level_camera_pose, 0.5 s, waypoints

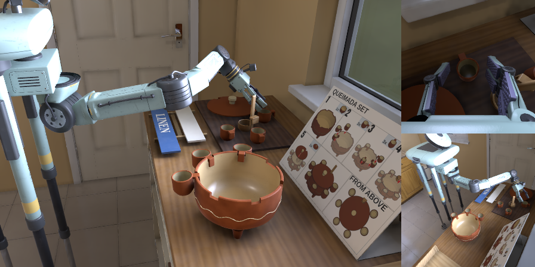R 244 532 1283, 71 69 -15, -20 0 -98, 70. Base. Camera 629, 0 47 88, 100 -1 0
R561633571571569485480500402070 B500500500

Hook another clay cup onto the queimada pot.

R565646570571569487482500402070
